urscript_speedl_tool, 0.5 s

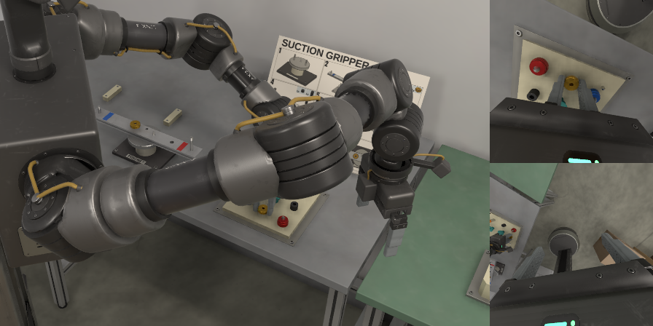R 256 893 847, 0 100 0, 26 0 -97, 110. L 90 1281 1261, 0 100 0, -93 0 37, 26. Base. Camera 1311, 2 67 74, 100 -3 0

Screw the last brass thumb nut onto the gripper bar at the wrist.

speedl(in_tool([0.000, 0.000, 0.000, 0.00, 0.00, 0.00]), a=5) # right
rq_move(0) # right
speedl(in_tool([-0.004, 0.012, -0.062, 0.00, 0.00, -0.08]), a=5) # left
rq_move(255) # left
set_base([0.000, 0.000, 0.000])
